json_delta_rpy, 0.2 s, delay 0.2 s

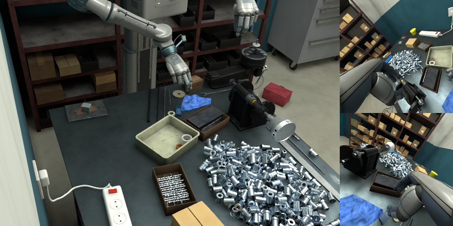R 510 -167 132, 16 19 -97, 98 -18 13, 42, tips 15 19 122, 23 76 123, 7 76 123, -9 31 78, -18 32 70. L 607 -20 380, 0 0 -100, -90 43 0, 26, tips 15 -27 122, 23 -68 123, 6 -68 123, -9 -31 78, -18 -32 70. Camera 1434 -964 932, -62 49 -62, 58 81 6

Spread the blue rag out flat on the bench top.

{"right": {"position": {"x": -5.8, "y": -2.6, "z": -5.3}, "rotation": {"roll": -1.4, "pitch": 1.7, "yaw": -0.2}, "grip": 0.46}}
